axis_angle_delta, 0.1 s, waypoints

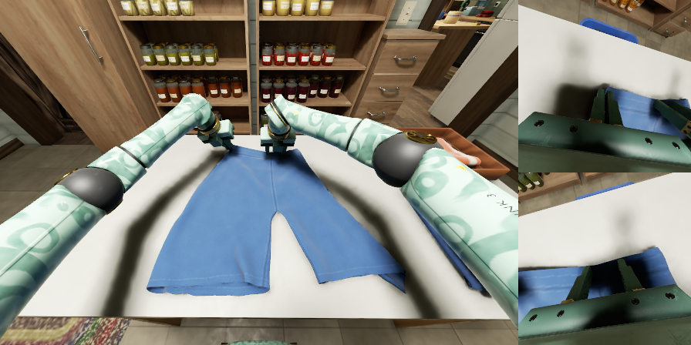R 715 -62 18, 38 -1 -93, -1 -100 1, 47. L 729 113 33, 38 -28 -88, -11 -96 26, 3. Base. Head 0 46. Camera 201 0 432, 70 0 -72, 0 -100 0

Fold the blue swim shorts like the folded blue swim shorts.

right position: 0.0 0.4 -0.4; rotation: 0.48 0.87 0.08 0.8; gripper: 3.4
left position: 0.0 0.0 0.0; rotation: 0.99 -0.16 0.05 0.5; gripper: 0.0
base: -0.1 0.0 0.0
head: 0.0 -0.7
